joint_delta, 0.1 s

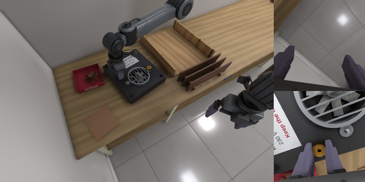R joints 5 4 31 81 -10 -88 16, 410 -462 74, 0 0 -100, 61 79 0, 24. L joints 15 -7 -24 82 -3 -99 28, 483 35 162, 0 0 -100, 0 100 0, 94. Torso joints 638. Base. Camera 764 -181 628, -46 -23 -85, -43 90 -1

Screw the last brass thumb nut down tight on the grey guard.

R500500502504492496491476 B500500500
